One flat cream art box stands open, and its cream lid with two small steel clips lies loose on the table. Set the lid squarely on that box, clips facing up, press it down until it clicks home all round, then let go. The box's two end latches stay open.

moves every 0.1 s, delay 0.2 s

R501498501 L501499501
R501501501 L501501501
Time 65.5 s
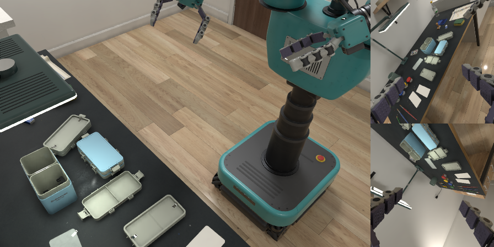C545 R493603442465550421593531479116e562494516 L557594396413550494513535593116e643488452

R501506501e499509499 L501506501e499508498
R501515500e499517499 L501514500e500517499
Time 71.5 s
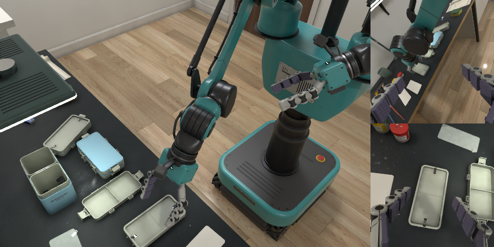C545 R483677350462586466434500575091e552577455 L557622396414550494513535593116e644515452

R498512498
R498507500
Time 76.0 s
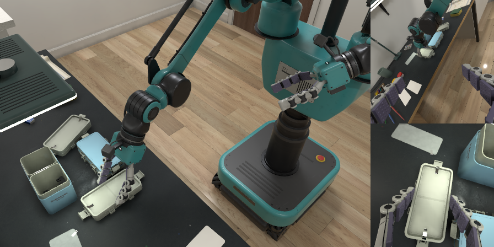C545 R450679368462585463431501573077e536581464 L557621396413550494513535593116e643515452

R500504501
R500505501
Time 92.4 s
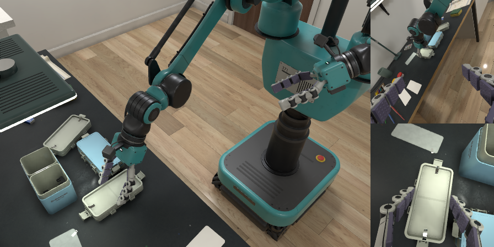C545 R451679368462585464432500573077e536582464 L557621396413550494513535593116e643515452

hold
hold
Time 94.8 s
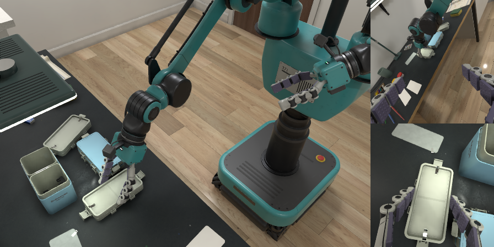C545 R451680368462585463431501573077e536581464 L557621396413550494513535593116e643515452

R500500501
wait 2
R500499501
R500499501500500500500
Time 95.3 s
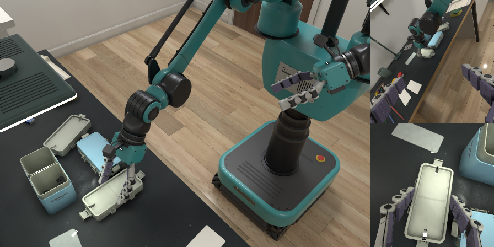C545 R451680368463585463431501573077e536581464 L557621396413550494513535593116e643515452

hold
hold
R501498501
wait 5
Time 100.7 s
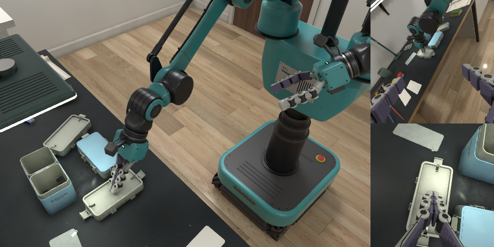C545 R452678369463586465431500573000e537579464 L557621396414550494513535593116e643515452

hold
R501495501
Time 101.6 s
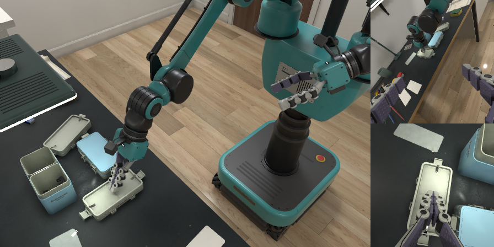C545 R452677369463586464431500573000e537578465 L557621396413550494513535593116e644515452

R502481502
R506471506
R512467511
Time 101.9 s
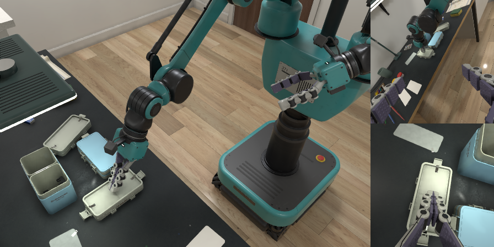C545 R452676369463586464431500573000e537576465 L557621396414550494513535593116e644515452

R520469519
R527474526500500500540
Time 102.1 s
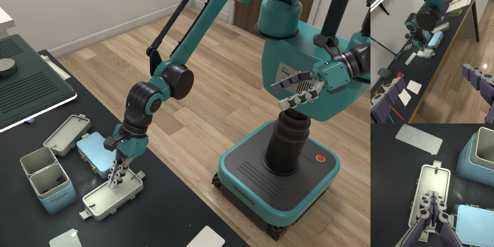C545 R453671370463586464431500573000e539570466 L557621396413550494513535593116e644515452

R529480529500500500540
R528484528500500500540
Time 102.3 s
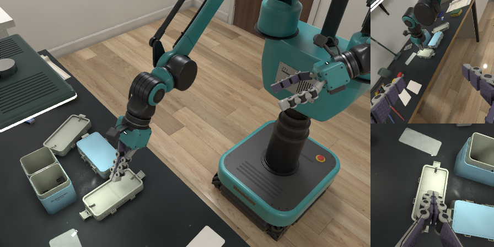C545 R457666374463586464431500573000e541563469 L557621396413550494513535593116e643515452

R523488523500500500540
R518491517500500500540
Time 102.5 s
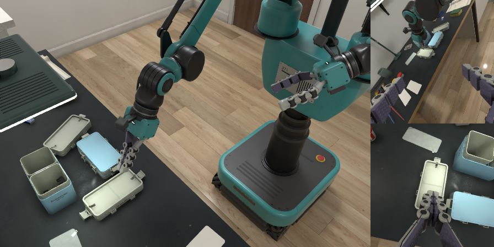C545 R462663379462585464431500572003e544556472 L557621396413550494513535593116e643515452

R511494511501500499540
R505496505501500499533
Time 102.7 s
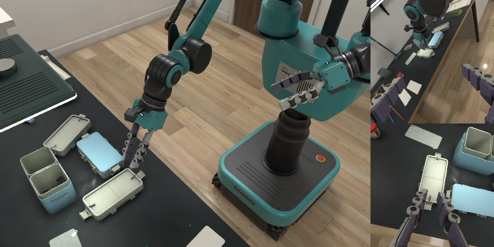C545 R466661382462585464431500572047e546552474 L557621396413550494513535593116e643515452

hold
R500499501500500500500
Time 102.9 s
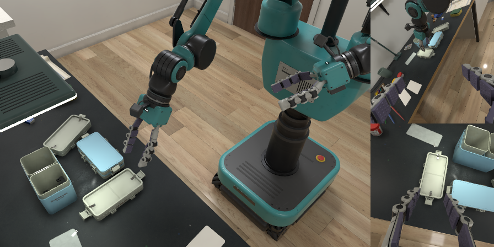C545 R468660384463586464431500572074e546551474 L557621396413550494513535593116e643515452

hold
hold
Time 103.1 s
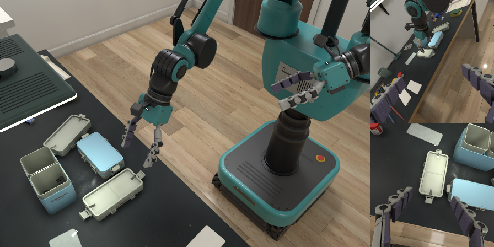C545 R468660384463586465431500572085e546551474 L557621396414550494513535593116e643515452

hold
hold
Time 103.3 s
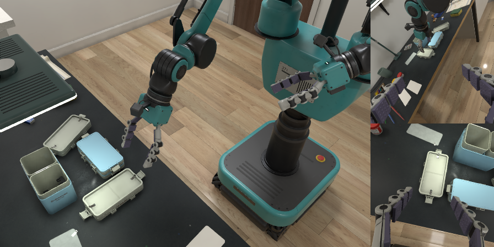C545 R468660384463586464431500572085e546551474 L557621396414550494513535593116e643515452

hold
hold
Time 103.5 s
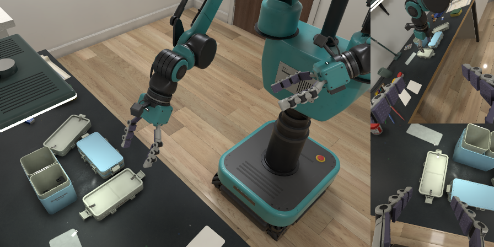C545 R468660384463586464431500572085e546551474 L557621396413550494513535593116e643515452

hold
hold
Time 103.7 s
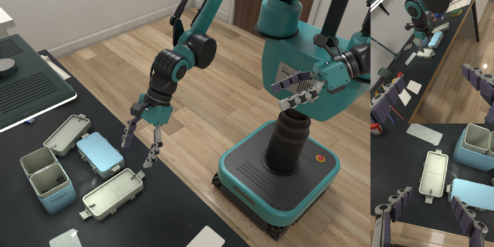C545 R468660384463586464431500572085e546551474 L557621396414550494513535593116e643515452

hold
hold
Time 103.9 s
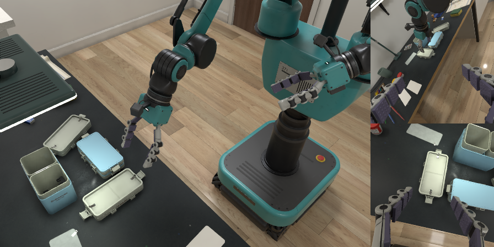C545 R468660384463586464431500572085e546551474 L557621396413550494513535593116e643515452

done
